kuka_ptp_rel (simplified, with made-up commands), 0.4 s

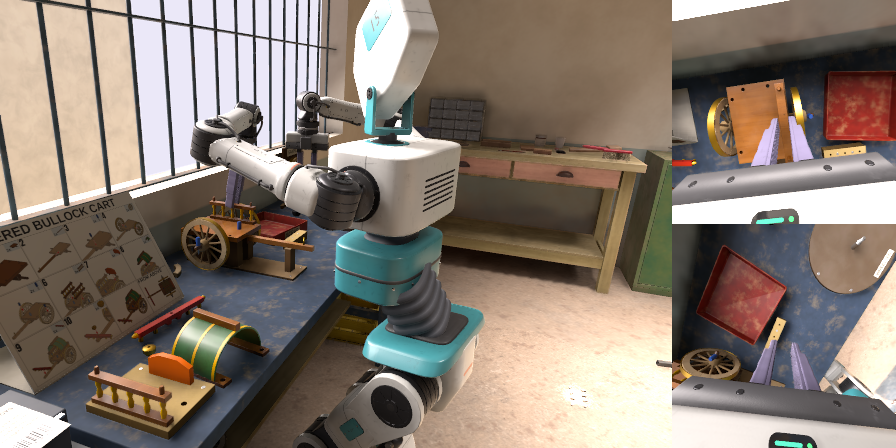R joints 110 43 -90 99 -73 101 -62, 450 -200 988, 0 0 -100, -87 -49 0, 26. L joints 105 9 -91 72 -88 93 77, 549 24 963, 20 5 -98, 24 -97 0, 19. Torso joints 276. Base. Camera -435 969 1334, 52 -80 -31, -83 -56 4

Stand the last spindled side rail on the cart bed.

R: PTP_REL {A1 0.01, A2 -0.04, A3 0.01, A4 0.02, A5 0.00, A6 0.01, A7 0.06}
L: PTP_REL {A1 1.77, A2 0.53, A3 1.06, A4 -0.16, A5 1.19, A6 1.82, A7 -0.61}
